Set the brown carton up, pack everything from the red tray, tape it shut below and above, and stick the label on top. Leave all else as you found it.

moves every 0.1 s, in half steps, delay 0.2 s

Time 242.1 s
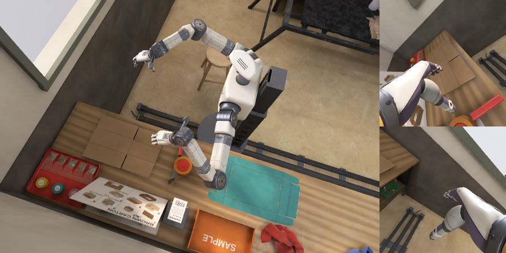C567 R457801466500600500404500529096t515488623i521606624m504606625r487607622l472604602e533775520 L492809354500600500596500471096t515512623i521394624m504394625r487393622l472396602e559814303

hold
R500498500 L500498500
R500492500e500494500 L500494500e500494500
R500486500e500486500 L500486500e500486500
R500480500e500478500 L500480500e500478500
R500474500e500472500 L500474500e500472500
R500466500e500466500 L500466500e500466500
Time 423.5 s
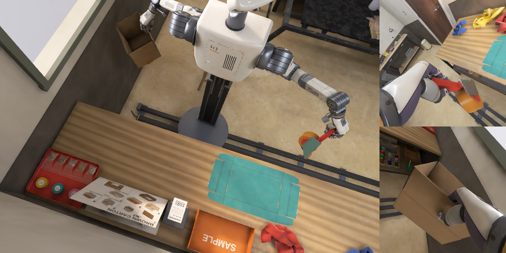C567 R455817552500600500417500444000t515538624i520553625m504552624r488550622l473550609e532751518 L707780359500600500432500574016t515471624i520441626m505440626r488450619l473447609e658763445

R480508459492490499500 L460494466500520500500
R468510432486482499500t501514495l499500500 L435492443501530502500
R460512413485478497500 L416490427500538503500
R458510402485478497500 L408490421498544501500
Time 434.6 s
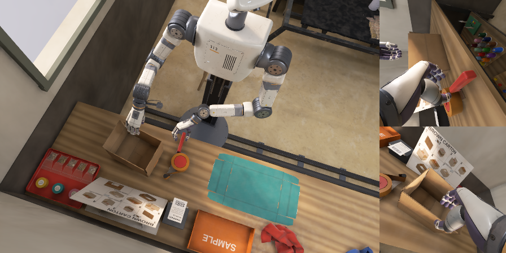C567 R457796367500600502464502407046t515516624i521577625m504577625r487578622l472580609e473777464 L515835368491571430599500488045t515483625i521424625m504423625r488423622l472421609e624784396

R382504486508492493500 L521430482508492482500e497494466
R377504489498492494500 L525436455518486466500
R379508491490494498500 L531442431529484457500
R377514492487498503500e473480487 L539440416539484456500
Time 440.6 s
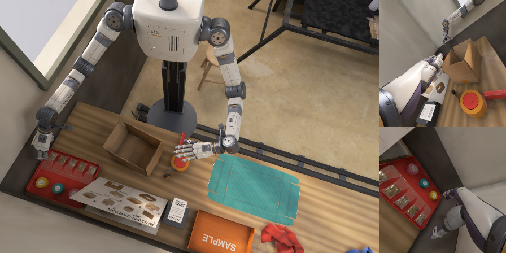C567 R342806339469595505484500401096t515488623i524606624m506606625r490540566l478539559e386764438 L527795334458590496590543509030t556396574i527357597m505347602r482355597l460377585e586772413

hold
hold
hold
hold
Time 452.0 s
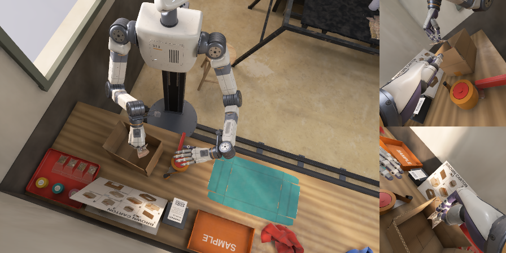C567 R464793339501599483505483402000t513537625i525549625m505551626r490543556l478542551e419797424 L527817334458591496590543509030t556396574i527356597m505347602r482355597l460377585e585793413

R498580494513498497500
R496602493517498496500
R495614491519500494500
R497614490519500494500
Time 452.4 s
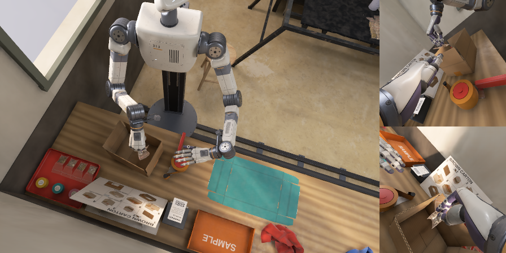C567 R464806338503599490506490401000t513537625i525549625m505551626r490543556l478542551e419799428 L527816334458591496590543509030t556396574i527356597m505347602r482355597l460377585e585793413

R498604491519498494500
R499598493517498496500e495498494
R498578494513500497500e481492487
R496560495509500498500e487492488
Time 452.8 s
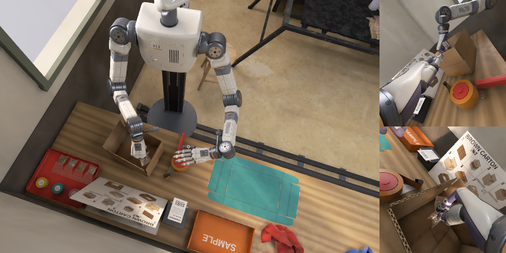C567 R464830337507600505507505400000t513537625i525549625m505552626r490543556l478542551e420800429 L527816334458591496590542509030t556396574i527356597m505347602r482355597l460377585e585793413

R497540497506500498500
R499528498504500499500
R500514500t503511496i498498499m501497497r500499502l500499501
Rt502499499i500510501m501508499r500498506l501499503
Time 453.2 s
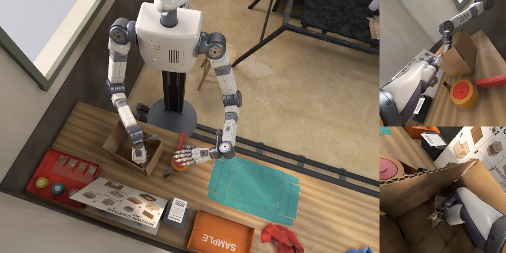C567 R463842336508599512507512401000t513537625i525549625m505552626r490543556l478542551e418799427 L527816334458591496590542509030t556396574i527356597m505347602r482355597l460377585e585793413

R500500500t502490500i500514500m501514499r500499506l501498507
Rt501487500i500517500m500515499r500498508l500499505
Ri499512499m500510500r500499505
Rt500495500i499506499m500504500l500500502
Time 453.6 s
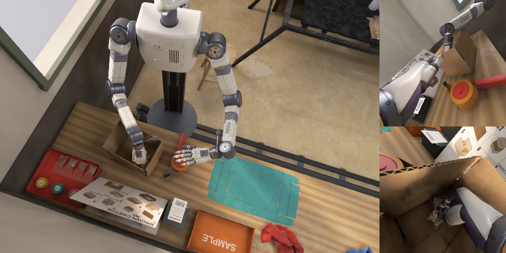C567 R463843336508599512507512401012t515533624i524559626m507561625r490541561l479540555e419799427 L527816334458591496590543509030t556396574i527356597m505347602r482355597l460377585e585793413

Rr500500502
Rr500500501
Rt500501500l500500501
hold
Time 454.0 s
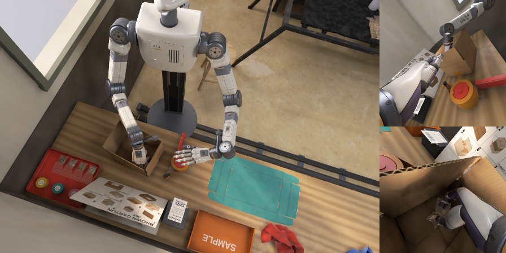C567 R463843336508599512507512401027t515526624i523568625m507568625r490540566l478540558e419799427 L527816334458591496590543509030t556396574i527356597m505347602r482355597l460377585e585793413

hold
Rl501499501
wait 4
R501484502498500501500
R501462502494500502500
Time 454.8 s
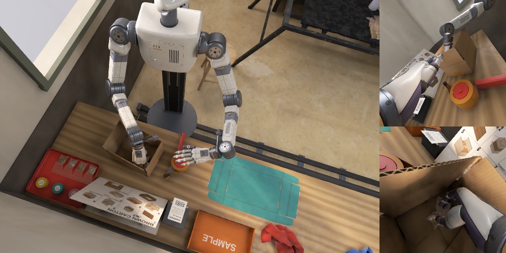C567 R463843336508599512507512401026t515527624i523568625m507568625r490540566l479539560e419799427 L527816334458591496590543509030t556396574i527356597m505347602r482355597l460377585e585793413

R502432506489500502500
R502410509484500503500
R503388510481502506500
R503376510477502507500
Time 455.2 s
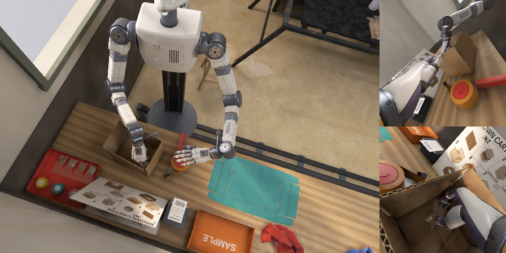C567 R464830337507600504507504400026t515527624i523568625m507568625r490540566l479539560e417799428 L527817334458590496590543509030t556396574i527356597m505347602r482355597l460377585e585793413

R503370510477502507500
R494382508481502506500t500493500i500506500m500506500
R461412494492504507500t500491500i500508500m500509500
R421450481505508506500
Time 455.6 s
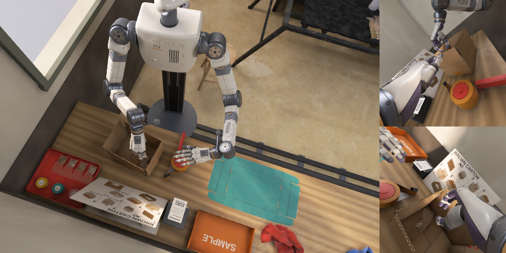C567 R463803338502599488505488401028t515526624i523569625m507569625r490540566l479539560e415797426 L527816334458590496590543509030t556396574i527356597m505347602r482355597l460377585e585793413

R389480472514512504500e449468481
R372498471517514501500e443468489
R364508474517514498500
R367514480513514497500
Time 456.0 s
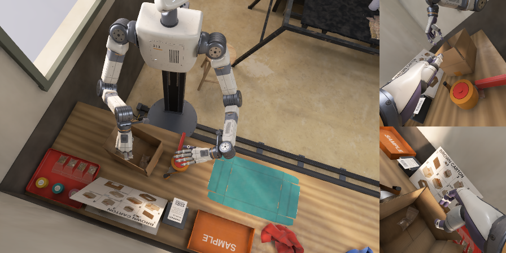C567 R442796333498600495497495400043t515518624i523576625m507577625r490540566l479539560e405791421 L527817334458590496590543509030t556396574i527356597m505347602r482355597l460377585e585793413

R368518482509512495500
R366524486506512495500
R367530490503512495500
R366538494502512493500
